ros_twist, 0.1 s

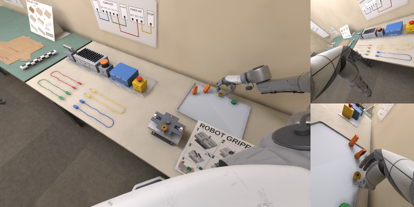R 547 -636 57, 0 1 -100, 86 52 0, 39, tips 14 23 134, 26 78 135, 7 79 135, -11 44 71. L 473 397 373, 0 0 -100, -100 0 0, 104, tips 9 10 133, 25 -112 135, 6 -113 135, -11 -113 131. Base. Camera 124 -23 730, 56 -18 -81, -30 -95 0

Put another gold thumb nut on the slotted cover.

right_twist: {linear: {x: 0.000, y: 0.000, z: 0.000}, angular: {x: 0.00, y: 0.00, z: 0.00}}
right_gripper: {position: 0.039}
right_thumb: {thumb_x: 0.000, thumb_y: 0.000, thumb_z: 0.000}
right_index: {index_x: 0.000, index_y: 0.000, index_z: 0.000}
right_middle: {middle_x: 0.000, middle_y: 0.000, middle_z: 0.000}
right_ring: {ring_x: 0.000, ring_y: 0.000, ring_z: 0.000}
left_twist: {linear: {x: 0.000, y: 0.000, z: 0.000}, angular: {x: 0.00, y: 0.00, z: 0.00}}
left_gripper: {position: 0.104}
left_thumb: {thumb_x: 0.000, thumb_y: 0.000, thumb_z: 0.000}
left_index: {index_x: 0.000, index_y: 0.000, index_z: 0.000}
left_middle: {middle_x: 0.000, middle_y: 0.000, middle_z: 0.000}
left_ring: {ring_x: 0.000, ring_y: 0.000, ring_z: 0.000}
cmd_vel: {linear: {x: 0.000, y: 0.000}, angular: {z: 0.00}}
